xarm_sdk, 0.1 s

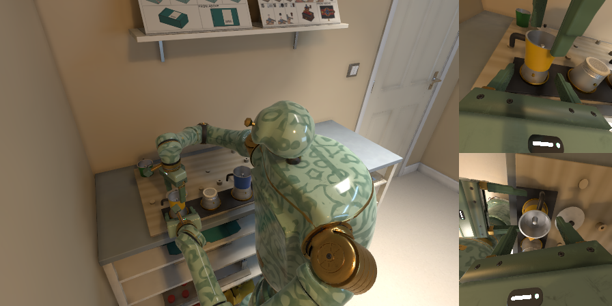R 402 -268 985, -1 0 -100, 50 -87 0, 80. L 398 -227 920, 11 -94 -32, -99 -12 0, 82. Base. Camera 391 508 1637, -21 -82 -53, -97 25 0
right.set_servo_cartesian([402.5, -267.7, 985.0, -179.8, 0.3, 29.8])
right.set_gripper_position(622)
left.set_servo_cartesian([398.1, -227.1, 920.3, 179.6, -71.4, -82.9])
left.set_gripper_position(637)
base.move(0.0, 0.0, 0.0)

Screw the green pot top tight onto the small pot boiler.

right.set_servo_cartesian([402.2, -267.2, 993.6, -179.8, 0.4, 29.8])
left.set_servo_cartesian([396.1, -203.3, 928.8, 179.5, -71.4, -82.9])
